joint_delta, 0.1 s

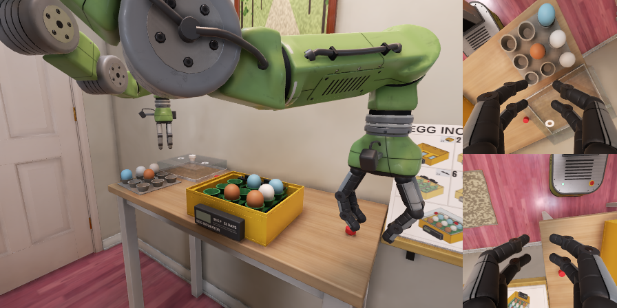R joints 24 -32 67 63 139 120 25, 396 -337 126, 0 0 -100, 0 100 0, 31, tips 18 -24 147, 18 23 147, -18 24 147, -18 -24 147. L joints 31 -1 54 47 137 124 -13, 474 433 156, 0 0 -100, 48 88 0, 38, tips 19 27 146, 18 -27 146, -18 -28 146, -18 28 146. Torso joints 847. Base. Camera -21 -409 320, 71 67 -21, 69 -73 0

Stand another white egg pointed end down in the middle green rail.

R499500500500499500500501t500500500i500500500m500499500r500501500 L555587402476529443660501t500500500i500500500m500500500r500500500 B500500500
